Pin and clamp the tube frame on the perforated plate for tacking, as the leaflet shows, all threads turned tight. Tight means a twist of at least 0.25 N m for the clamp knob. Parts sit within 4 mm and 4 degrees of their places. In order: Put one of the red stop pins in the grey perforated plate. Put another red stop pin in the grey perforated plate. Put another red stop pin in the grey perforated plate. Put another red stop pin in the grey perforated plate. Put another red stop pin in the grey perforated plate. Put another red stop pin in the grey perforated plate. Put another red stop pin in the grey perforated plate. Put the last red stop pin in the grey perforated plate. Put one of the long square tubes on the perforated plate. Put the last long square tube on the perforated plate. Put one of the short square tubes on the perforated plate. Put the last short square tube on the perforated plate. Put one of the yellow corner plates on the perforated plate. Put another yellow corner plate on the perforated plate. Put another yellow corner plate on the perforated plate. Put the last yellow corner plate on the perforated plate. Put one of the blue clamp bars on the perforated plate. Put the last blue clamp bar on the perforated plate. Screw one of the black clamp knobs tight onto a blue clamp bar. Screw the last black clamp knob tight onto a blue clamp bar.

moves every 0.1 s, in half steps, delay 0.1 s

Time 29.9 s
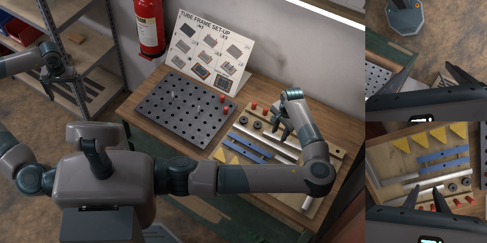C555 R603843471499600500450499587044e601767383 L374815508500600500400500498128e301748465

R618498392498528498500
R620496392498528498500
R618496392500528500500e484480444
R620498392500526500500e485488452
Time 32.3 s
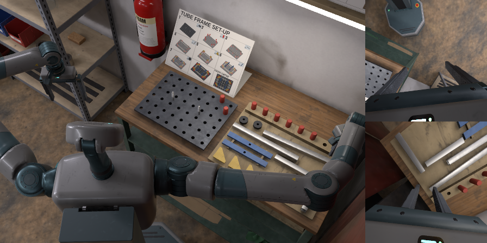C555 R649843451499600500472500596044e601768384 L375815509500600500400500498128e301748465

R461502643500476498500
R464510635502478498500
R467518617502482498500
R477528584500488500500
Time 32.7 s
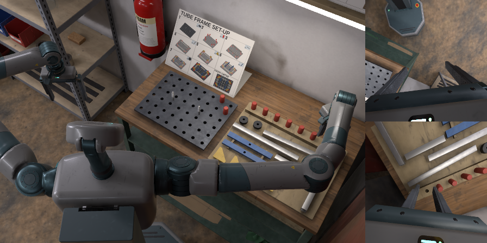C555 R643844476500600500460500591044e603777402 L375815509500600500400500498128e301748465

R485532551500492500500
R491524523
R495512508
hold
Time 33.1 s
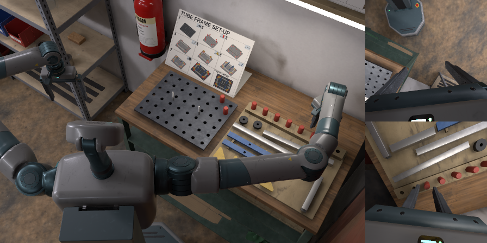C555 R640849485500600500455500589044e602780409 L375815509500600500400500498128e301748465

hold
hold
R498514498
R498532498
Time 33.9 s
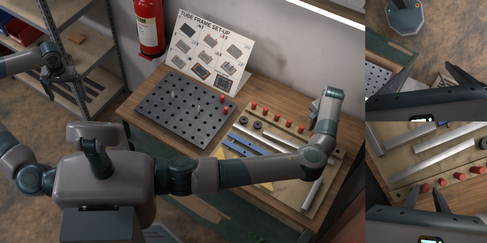C555 R640858485500600500455500589044e602781409 L375815509500600500400500498128e301748465

hold
R498502498500498498460
R498498498500498500460
R498496498500500500473
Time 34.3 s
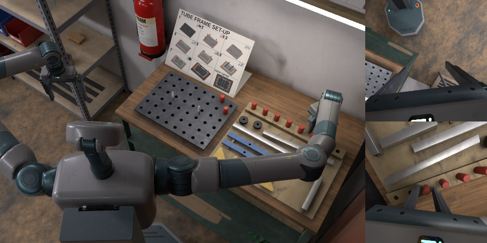C555 R640860485500600500455500589023e602782409 L375815508500600500400500498128e301748465

hold
R498494498
R498480498
R498460498
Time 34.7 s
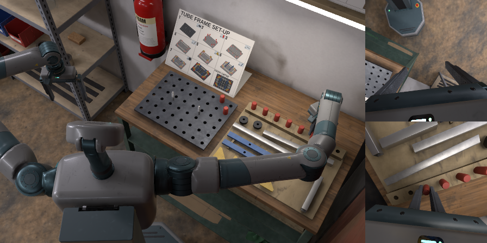C555 R640860485500600500455500589023e602782409 L375815509500600500400500498128e301748465

R496428498500498500500
R490404497
R468390499502494500500
R438394499500490500500
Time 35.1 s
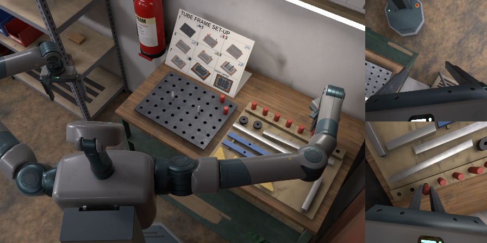C555 R640849485500600500454500589023e602779408 L375815509500600500400500498128e301748465

R397418503500488500500
R367442504500484500500
R345468506500484500500
R335486505500482502500
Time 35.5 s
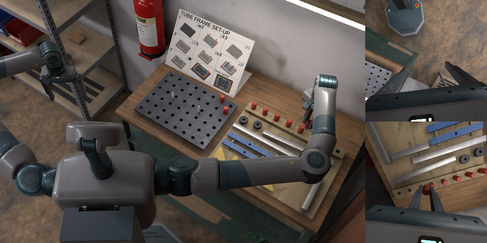C555 R623835486501600500448500585023e603776402 L374815508500600500400500498128e301748465

R331496504500482502500
R331498504500480504500
R328498506500480504500
R328498506500480504500
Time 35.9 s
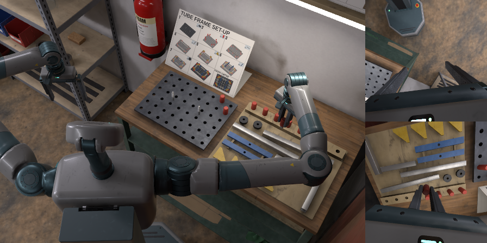C555 R595834487501600500439500579023e603776403 L375815509500600500400500498128e301748465

R328498506500480502500
R330498506500480502500
R331498504500480502500e488536589
R330500506500480502500e481536603
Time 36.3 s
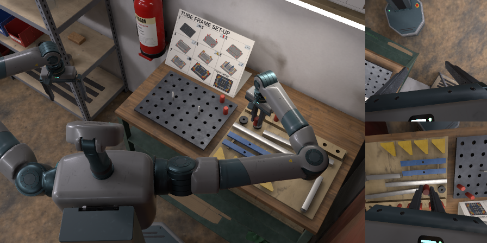C555 R567834488501600501430500571023e601781413 L374815509500600500400500498128e301748465

R330504506498480502500e471538620
R332510506498482502500e462540629
R345532504500484502500
R367554502500486502500
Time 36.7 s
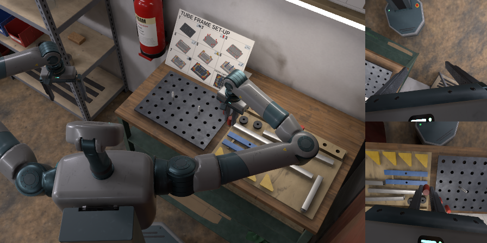C555 R539836490501600500423501563023e596787433 L374815509500600500400500498128e301748465

R405576500500488502500
R444584498500490502500
R474570497
R490548497
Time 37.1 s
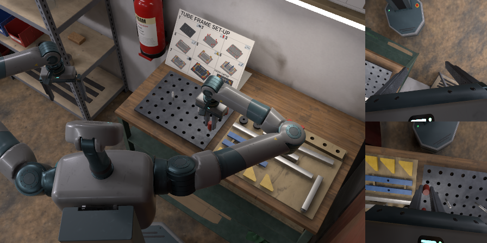C555 R524849490501600500418501558023e592795442 L374815509500600500400500498128e301748465

R496524498
hold
hold
hold
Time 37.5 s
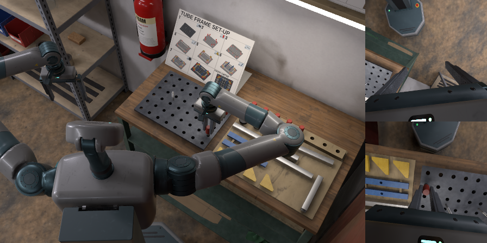C555 R523853490500600500418500557023e592796441 L374815508500600500400500498128e301748465

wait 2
R500498498
R500502498
R500506498
R500508498
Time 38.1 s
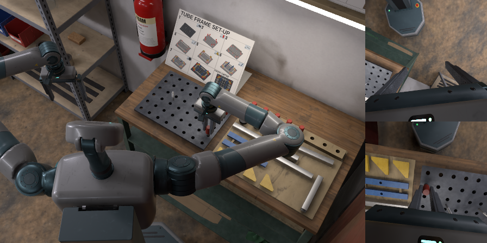C555 R523854490500600500418500557023e592796441 L374815509500600500400500498128e301748465

R500510498
R500512498
R500512498
R498512498
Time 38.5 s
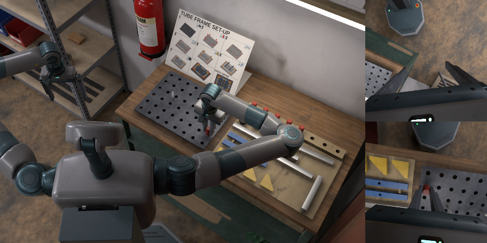C555 R524857490500600500418500557023e592797440 L374815509500600500400500498128e301748465

R498512498
R498512498
R498512498
R498510498
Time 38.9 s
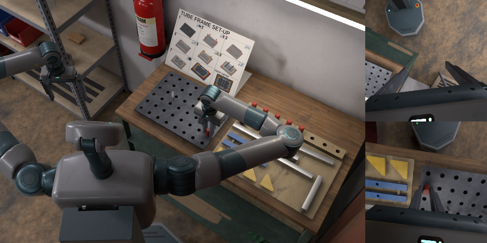C555 R524859490500600500418500557023e592798440 L374815509500600500400500498128e301748465

hold
hold
R500498498
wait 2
R500498498500500500512
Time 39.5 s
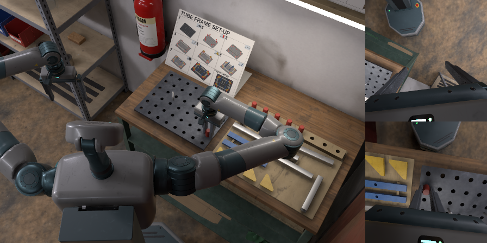C555 R524860490500600500418500557023e592798440 L374815508500600500400500498128e301748465

hold
hold
hold
R498496498
R498482498
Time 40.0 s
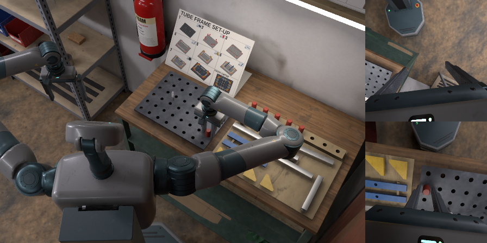C555 R524860490500600500418500557035e592798440 L374815509500600500400500498128e301748465

R498462498
R502438498
R514424499500502500509
R544424501500504500500
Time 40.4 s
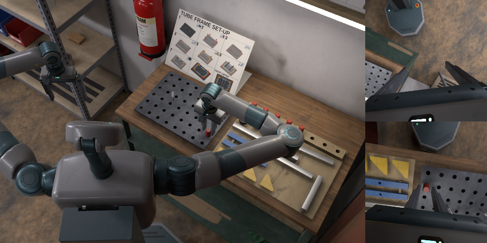C555 R524852491500600500418500557042e592796440 L374815509500600500400500498128e301748465

R578436500500508500500
R615456500500510500500
R639474501500512500500
R653486502500514500500
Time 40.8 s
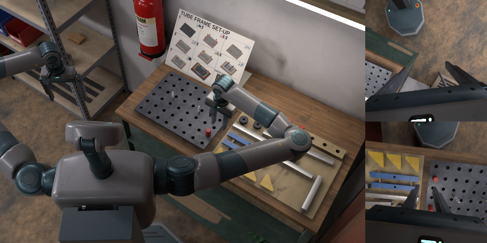C555 R541843491500600500421500562044e598788428 L374815508500600500400500498128e301748465

R659494503500516498500
R659496503500516498500
R659498503500516498500
R659496503500516498500
